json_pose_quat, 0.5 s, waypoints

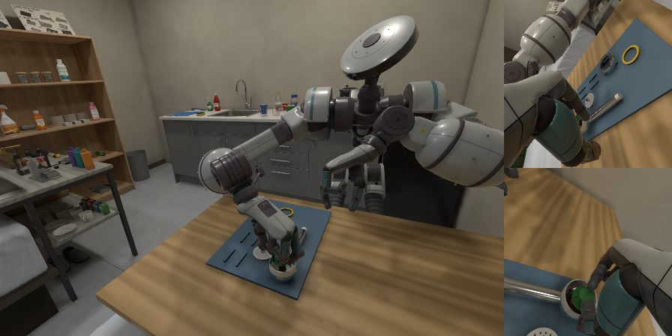R 741 -201 63, 1 3 -100, 40 92 3, 9, tips 24 36 133, 26 76 135, 9 55 81. L 568 -70 141, 47 1 -88, -8 100 -3, 25, tips 21 -27 153, 22 -89 155, 8 -54 93. Camera 1176 -66 485, -86 -37 -36, -37 93 -7
{"right": {"position": [0.741, -0.201, 0.063], "rotation": [0.004, 0.202, 0.979, 0.017], "gripper": 0.009, "thumb": [0.024, 0.036, 0.133], "index": [0.026, 0.076, 0.135], "middle": [0.009, 0.055, 0.081]}, "left": {"position": [0.568, -0.070, 0.141], "rotation": [0.241, -0.043, 0.970, -0.004], "gripper": 0.025, "thumb": [0.021, -0.027, 0.153], "index": [0.022, -0.089, 0.155], "middle": [0.008, -0.054, 0.093]}}

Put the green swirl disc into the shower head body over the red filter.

{"right": {"position": [0.741, -0.193, 0.063], "rotation": [0.006, 0.197, 0.980, 0.021], "gripper": 0.000, "thumb": [0.024, 0.038, 0.132], "index": [0.027, 0.073, 0.134], "middle": [0.009, 0.054, 0.082]}, "left": {"position": [0.568, -0.070, 0.142], "rotation": [0.241, -0.043, 0.970, -0.005], "thumb": [0.021, -0.026, 0.153]}}
